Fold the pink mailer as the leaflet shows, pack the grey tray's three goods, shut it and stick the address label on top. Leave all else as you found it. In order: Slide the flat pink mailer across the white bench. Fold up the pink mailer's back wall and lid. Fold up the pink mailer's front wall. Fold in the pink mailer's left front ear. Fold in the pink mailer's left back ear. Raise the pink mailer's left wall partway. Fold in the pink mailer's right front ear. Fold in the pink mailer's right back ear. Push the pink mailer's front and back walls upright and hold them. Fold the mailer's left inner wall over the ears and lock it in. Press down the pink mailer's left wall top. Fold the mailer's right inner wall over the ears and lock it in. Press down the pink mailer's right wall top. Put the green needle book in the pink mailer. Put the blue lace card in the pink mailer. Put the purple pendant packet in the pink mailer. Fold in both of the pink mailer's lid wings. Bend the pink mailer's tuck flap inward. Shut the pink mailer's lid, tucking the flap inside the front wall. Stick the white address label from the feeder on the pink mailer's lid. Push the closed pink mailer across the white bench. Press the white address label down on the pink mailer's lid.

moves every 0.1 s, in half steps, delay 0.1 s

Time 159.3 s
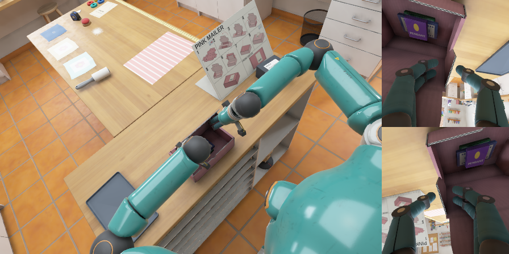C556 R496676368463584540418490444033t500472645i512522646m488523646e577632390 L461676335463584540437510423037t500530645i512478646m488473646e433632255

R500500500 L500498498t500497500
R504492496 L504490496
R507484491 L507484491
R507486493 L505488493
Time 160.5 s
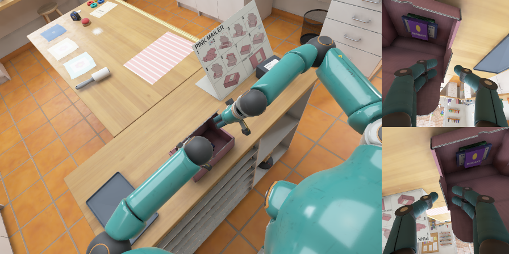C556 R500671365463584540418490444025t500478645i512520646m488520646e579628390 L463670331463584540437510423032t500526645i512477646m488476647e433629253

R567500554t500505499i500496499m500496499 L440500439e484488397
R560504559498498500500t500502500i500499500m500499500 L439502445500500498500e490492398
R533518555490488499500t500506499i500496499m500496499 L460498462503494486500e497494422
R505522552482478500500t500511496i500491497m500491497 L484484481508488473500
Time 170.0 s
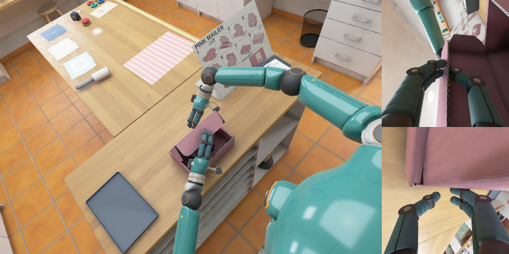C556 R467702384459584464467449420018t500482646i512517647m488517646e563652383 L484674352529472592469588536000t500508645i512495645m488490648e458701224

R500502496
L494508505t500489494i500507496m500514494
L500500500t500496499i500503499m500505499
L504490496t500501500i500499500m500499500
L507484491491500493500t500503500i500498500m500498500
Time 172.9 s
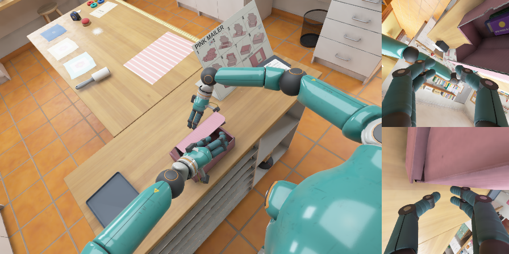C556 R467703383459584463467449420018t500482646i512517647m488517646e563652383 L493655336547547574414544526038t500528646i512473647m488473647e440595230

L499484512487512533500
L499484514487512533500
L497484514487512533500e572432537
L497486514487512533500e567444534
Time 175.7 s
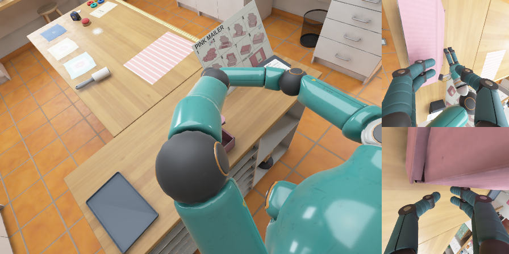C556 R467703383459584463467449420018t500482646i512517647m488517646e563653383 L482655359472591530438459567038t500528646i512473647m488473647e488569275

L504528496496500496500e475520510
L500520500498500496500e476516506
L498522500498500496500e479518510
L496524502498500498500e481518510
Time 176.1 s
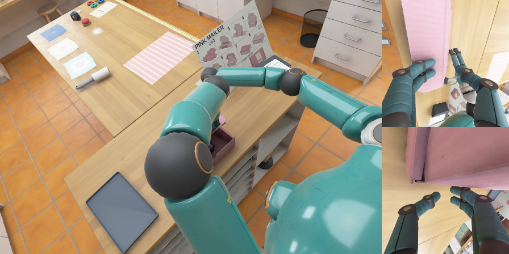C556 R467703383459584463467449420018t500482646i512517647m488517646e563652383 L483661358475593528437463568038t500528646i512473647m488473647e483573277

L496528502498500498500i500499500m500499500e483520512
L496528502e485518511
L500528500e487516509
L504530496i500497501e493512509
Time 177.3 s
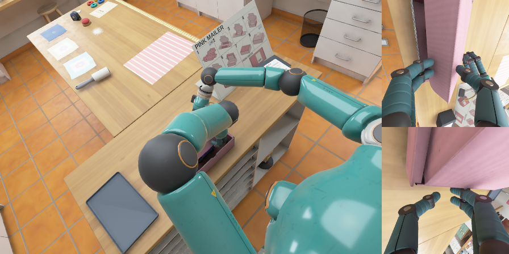C556 R467703383459584463467449420018t500482646i512517647m488517646e563652383 L488679353473591530438459567042t500529646i512470647m488470647e477580282

L498528502509500507500t500498499i500504499m500504499e508514517
L493524509507500507500i500503499m500503499e503512514
L496522504507500507500t500495499i500505499m500506499e509510515
L506522495507500507500t500494499i500505499m500506499e509508513
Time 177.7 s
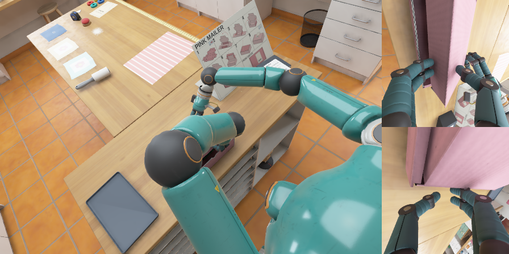C556 R467702383459584463467449420018t500482646i512517647m488517646e562652383 L488684353468588536441452564041t500528645i512470647m488470647e479582285

L506514495t500495499e505508510
Lm500505499
hold
L500502500500500500500
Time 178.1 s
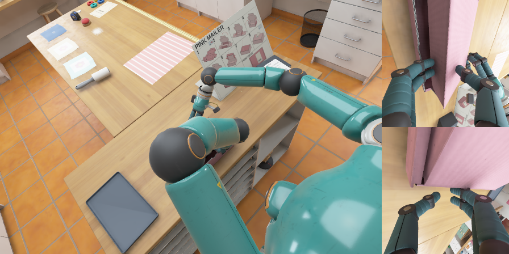C556 R467703383459584463467449420018t500482646i512517647m488517646e563652383 L489687352465585539442448563039t500528645i512471647m488471647e480584287

hold
hold
Rt500496500i500505500m500504500 L504504496489500491500
L509506489478500480500
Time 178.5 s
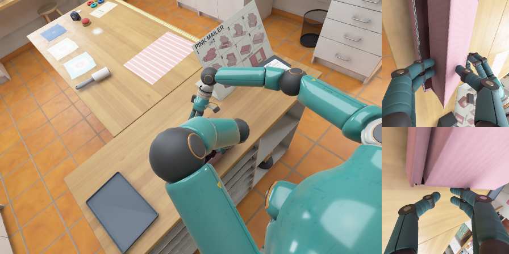C556 R467702383459584463467449420018t500482646i512517647m488517646e563652383 L489687352464585539442447562039t500528645i512471647m488471647e480584287

Ri500506500 L515508485478500478500
L516508482482500482500
Ri500501500 L509510489480500482500
Ri500499500 L502516498478500480500
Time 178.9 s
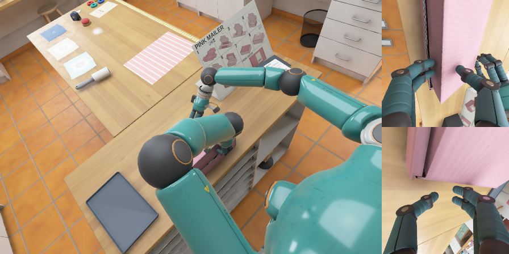C556 R467703383459584463467449420027t500478646i512523647m488521646e563653383 L492688349476593527436465569040t500529645i512472647m488472647e474586285

L494520505476500480500
L489520507476500480500
Ri500499500 L489518509474500476500
L491518507474500476500t500495499
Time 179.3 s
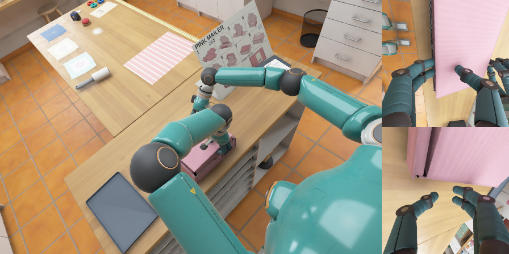C556 R467703383459584463467449420026t500478646i512522647m488521646e563652383 L492691349490599511433485573038t500527645i512472647m488472647e466595287

L494516505482500484500t500496500
R505496506 L496510500491498491500
R525480530506496499500 L496482498496494496500t500501501m500501500
R547462556512494499500 L490458497498488498500t500506502i500498501m500497501
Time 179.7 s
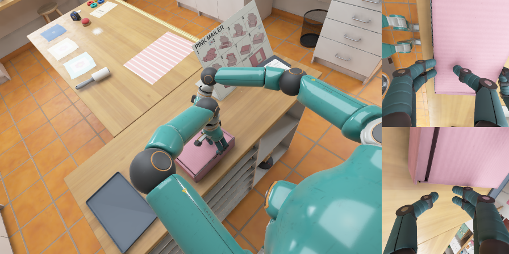C556 R467702384459584463467449420026t500478646i512521646m488521646e563652383 L491693350502600498432503573031t500523644i512475646m488476646e462603289

R558450559520490498500e544456524 L480456500498478498500t500506501
R561448547528484497500 L472478499498468498500t500504500
R560448539532482497500 L468492497498462498500t500501500i500499500m500499500
R562452538532482495500 L465496495498462496500
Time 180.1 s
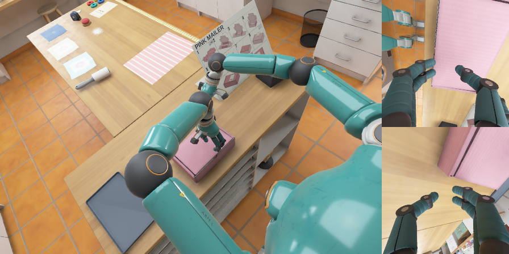C556 R479693395462589473473462411026t500478646i512521646m488521646e572644388 L487686349504600497422505562038t500528645i512473647m488473647e461600286

R566456540532482495500 L465494495498464496500
R576464539530482495500 L468496497498464498500
R586474540530484497500 L470498497498462498500
R592482544528484497500e589472508 L468496497498462498500
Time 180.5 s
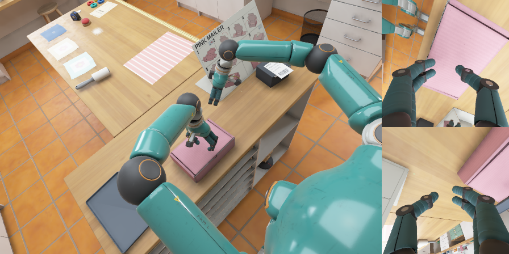C556 R493684404467594490485485402026t500478646i512521646m488521646e585637391 L480685349507600497408508538038t500528646i512473647m488473647e458600283

R594488543528484497500e591472502 L468496497498464498500e495494488
R594488541528484497500 L467496495498464498500
R596486541528484495500 L468492497500462498500
R596492541528484495500 L467498495498462496500
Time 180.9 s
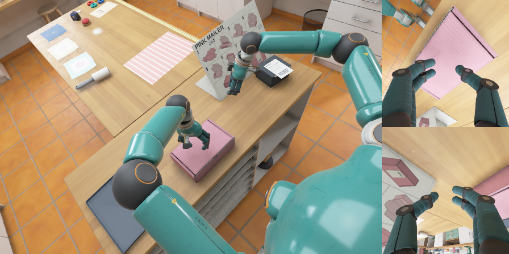C556 R513680413469595508496507400026t500478646i512521646m488521646e605631392 L473684348510600498401510511038t500528646i512473647m488473647e457599280

R594488541528484497500 L468496497498464496500
R594488541528484497500 L467496495498464498500
R596488541528486497500 L467496495498464498500
R596490541528486497500 L470496497498462498500
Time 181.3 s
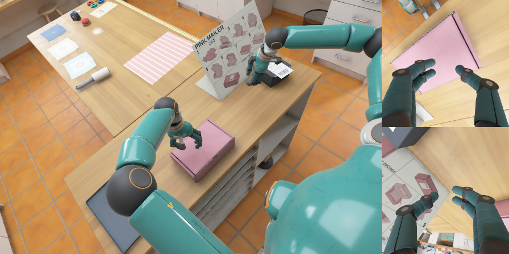C556 R534678423469592524508528404026t500478646i512521646m488521646e624626387 L466683347512599500402512483038t500528646i512473647m488473647e455599278

R596490539528484497500 L468496497498462498500
R596492535530482497500 L467496495500464498500
R593494525532482497500 L467496495500464498500
R588496518532484497500 L467496495498464498500
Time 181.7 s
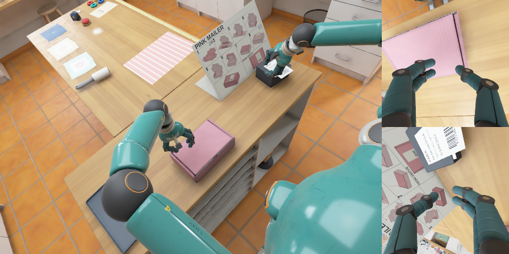C556 R555675432467585540520548414026t500478646i512521646m488521646e642618376 L460682347514599502411514457038t500528646i512473647m488473647e453598275

R586498514530484497500 L468496497498462496500
R583500510530482497500 L470496497498466496500
R579500507532482497500e536460436 L482498498500478500500
R573500503530484497500 L494498499500492500500
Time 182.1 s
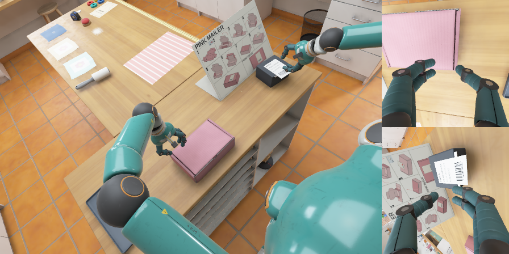C556 R573675436463575555531566431026t500478646i512521646m488521646e653607362 L453681346516599504426515435038t500528646i512473647m488473647e451599273

R544500502518490498500 L500500500
R516502500
hold
hold
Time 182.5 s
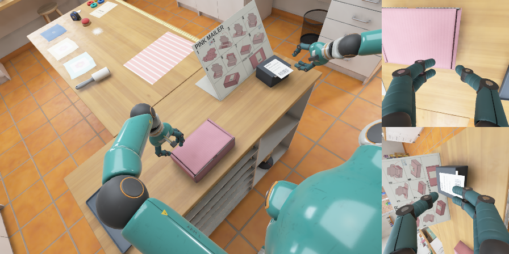C556 R583674436459567562537574444026t500478646i512521646m488521646e657603354 L452681346515599505428515432038t500528646i512473647m488473647e451598273

R502514498507500505500
R501530494513500509500
R499538490515498511500
R497536490515498511500
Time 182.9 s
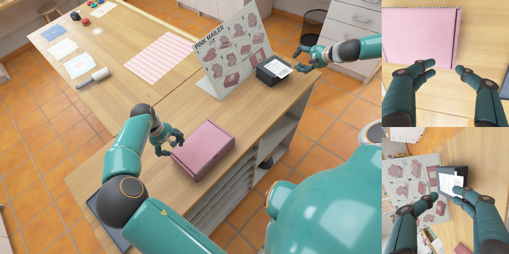C556 R584677436458563565534578447026t500478646i512521646m488521646e658605354 L452681346515599505428515432038t500528646i512473647m488473647e451598273

R497536490517498510500
R497538490517498510500
R497540492517498512500
R496542498519500512500
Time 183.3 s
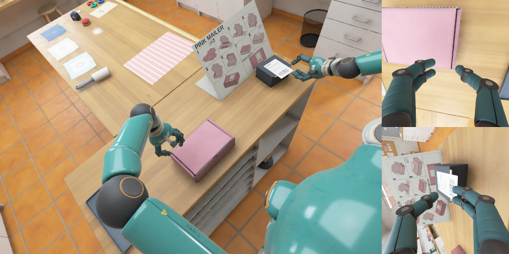C556 R583685434452551571529586458026t500478646i512521646m488521646e660613356 L452681346515599505428515432038t500528646i512473647m488473647e451598273

R494544505521500514500
R491538509519498514500
R487526515515498511500
R484516520509500505500
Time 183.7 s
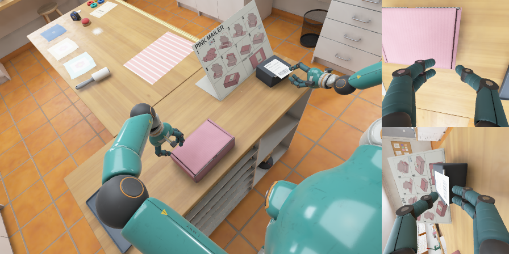C556 R581693435447535577520594471026t500478646i512521646m488521646e656618364 L452681346515599505428515432038t500528646i512473647m488473647e451598273

R484508522
R490502517
R495500507500500500500
hold
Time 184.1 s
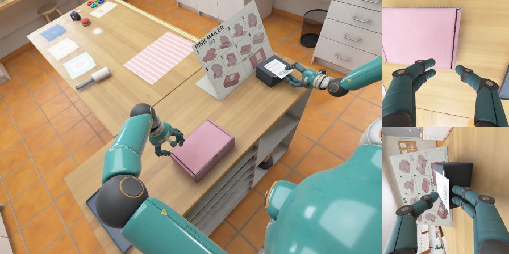C556 R578695439446531579518595474026t500478646i512521646m488521646e649618370 L452681346515599505428515432038t500528646i512473647m488473647e451598273

R500500500
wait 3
R502500500
hold
hold
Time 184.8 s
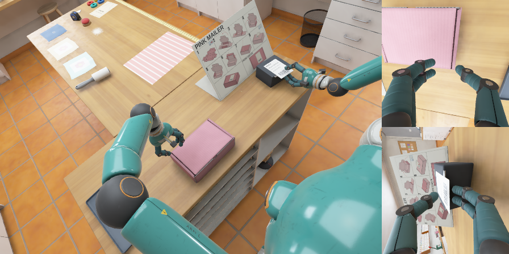C556 R578695439446531579518595475026t500478646i512521646m488521646e649618370 L452681346515599505428515432038t500528646i512473647m488473647e451598273

Rt500501500
Rt500505500i500495500m500496500
hold
Rt500505500i500495500m500496500
Rt500505500i500495500m500496500
Rt500505500i500495500m500496500
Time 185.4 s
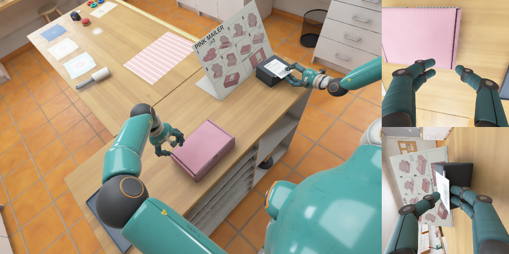C556 R578695439446531579518595475018t500482646i512517647m488518646e649618370 L452681346515599505428515432038t500528646i512473647m488473647e451598273

Rt500505500i500495500m500496500
Rt500505500i500495500m500495500
Rt500505500i500495500m500496500
Rt500505500i500495500m500495500
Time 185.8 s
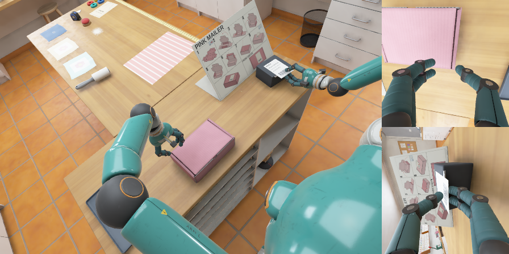C556 R578695439446531579518595475007t500488646i512512647m488513646e649618370 L452681346515599505428515432038t500528646i512473647m488473647e451598273

Rt500505500i500495500m500495500
Rt500504500i500495500m500495500
Rt500501500m500495500
Rt500504498i500497499m500498499
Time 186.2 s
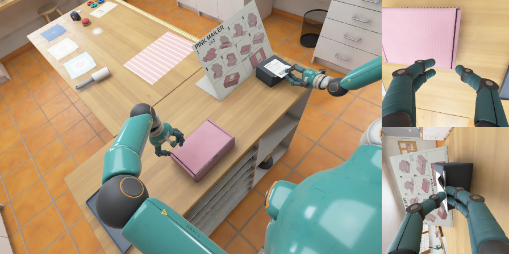C556 R578695439446531579518595475000t500493646i512507647m488508647e649618370 L452681346515599505428515432038t500528646i512473647m488473647e451598273

R500500500t500509496i500494497m500495498
Rt500514493i500491495m500492496
Rm500492496
Rt500514493i500490495m500490495
